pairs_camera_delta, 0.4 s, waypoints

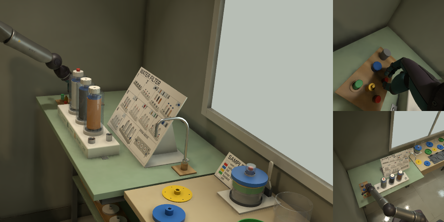R -443 -59 2071, -6 93 37, 85 -15 51, 18, tips 15 30 125, 23 63 126, 7 64 125, -10 40 66, -21 39 60. Base. Camera 744, 8 -93 -35

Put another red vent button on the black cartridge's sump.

position x=+0 y=+4 z=+1 rotation rx=+0.0 ry=+0.0 rz=-0.1 grip=-10 thumb thumb_x=+0 thumb_y=+1 thumb_z=+0 index index_x=+0 index_y=-11 index_z=+0 middle middle_x=+0 middle_y=-8 middle_z=+0 ring ring_x=+0 ring_y=+0 ring_z=+0 little little_x=+0 little_y=+0 little_z=+0 | base forward=+0 left=+0 turn_left=+0.0
